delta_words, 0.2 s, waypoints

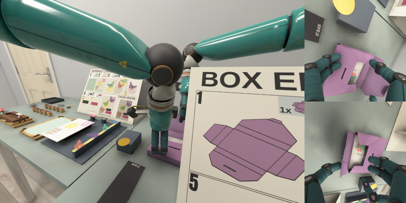R 113 176 337, -13 96 -23, -16 -25 -96, 58, tips 0 -39 135, 12 36 135, -12 36 135. L 23 208 285, 2 91 42, 6 -42 91, 65, tips 0 42 141, 12 -40 142, -12 -41 142. Base. Camera 263, 0 30 95, 100 0 0

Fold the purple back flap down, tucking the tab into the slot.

R left 11 up 4 near 48 tipnear 1 ccw 15 tipleft 5 close 2t500502499i500500500m500500500 L down 5 tipaway 0 open 4t500500500i500497501m500495501 B499500500
